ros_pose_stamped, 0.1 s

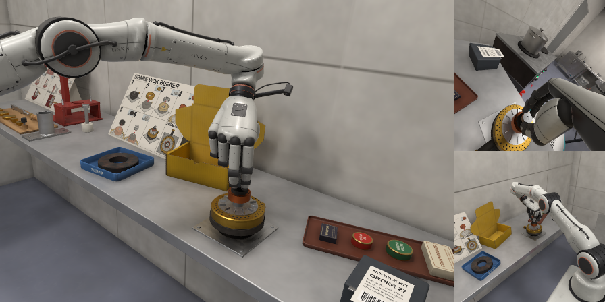R 624 -380 945, 1 -1 -100, -92 -40 0, 19, tips 20 46 176, 34 86 178, 9 86 178, -14 61 79, -31 60 72. Camera -5 -717 1285, 80 49 -36, 54 -84 7
pose: {position: {x: 0.6236, y: -0.3798, z: 0.9448}, orientation: {x: 0.836, y: -0.549, z: 0.005, w: 0.003}}
gripper: {position: 0.0189}
thumb: {thumb_x: 0.0204, thumb_y: 0.0459, thumb_z: 0.1760}
index: {index_x: 0.0337, index_y: 0.0858, index_z: 0.1781}
middle: {middle_x: 0.0088, middle_y: 0.0865, middle_z: 0.1783}
ring: {ring_x: -0.0142, ring_y: 0.0605, ring_z: 0.0792}
little: {little_x: -0.0312, little_y: 0.0597, little_z: 0.0724}

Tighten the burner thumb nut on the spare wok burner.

pose: {position: {x: 0.6253, y: -0.3773, z: 0.9447}, orientation: {x: 0.843, y: -0.538, z: 0.004, w: -0.001}}
gripper: {position: 0.0039}
thumb: {thumb_x: 0.0224, thumb_y: 0.0629, thumb_z: 0.1710}
index: {index_x: 0.0317, index_y: 0.0758, index_z: 0.1752}
middle: {middle_x: 0.0088, middle_y: 0.0755, middle_z: 0.1733}
ring: {ring_x: -0.0147, ring_y: 0.0604, ring_z: 0.0792}
little: {little_x: -0.0306, little_y: 0.0597, little_z: 0.0725}
